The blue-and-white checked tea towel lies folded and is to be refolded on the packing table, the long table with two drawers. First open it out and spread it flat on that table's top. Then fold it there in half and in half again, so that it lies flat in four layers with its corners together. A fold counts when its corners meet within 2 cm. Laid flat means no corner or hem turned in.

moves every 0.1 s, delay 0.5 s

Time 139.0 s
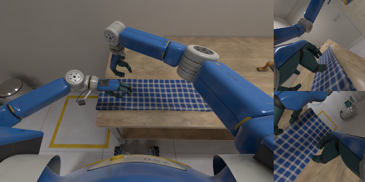C558 R485625359558582500418558500036t515521624i521572625m504572625e547569319 L485626324557582501418557499036t515479624i521428625m504427625e382590269 E500558

B500542499
B500533500
B500522500
B500511500
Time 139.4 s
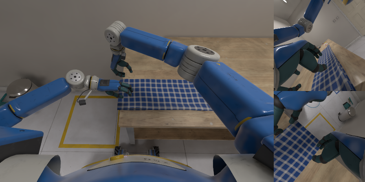C558 R486626359558582500418558500036t515521624i521572625m504572625e548569319 L486626324558582501418558499036t515479624i521428625m504427625e383590269 E500558

hold
hold
hold
hold
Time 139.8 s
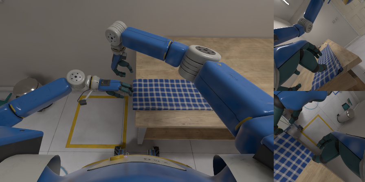C558 R488626359558581500419558500036t515521624i521572625m504572625e552569319 L488626324558582501418558499036t515479624i521428625m504427625e385590269 E500558

hold
R497499499 L497499499
R499502499e498503500 L499502499e501504500
R502509499e499510500 L501509499e501511501
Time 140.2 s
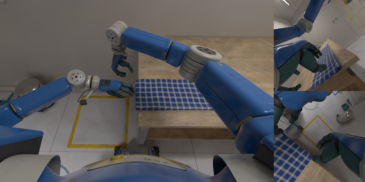C558 R488625359558582500418558500036t515521624i521572625m504572625e551569320 L488626324558582501418558500036t515479624i521428625m504427625e384590270 E500558

R503518499e499519500 L502518499e501519501
R503523499e499524500 L502523499e501524500
R501524499e498524499 L502524499e501525500
R500521499e498522500 L501521499e501523500
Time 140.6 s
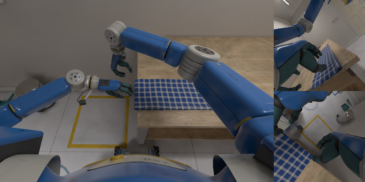C558 R486626359558582500418558500036t515521624i521572625m504572625e548569319 L486626324557582501418558499036t515479624i521428625m504427625e382590269 E500558

R501515499e499518501 L501515499e499519501
hold
hold
hold
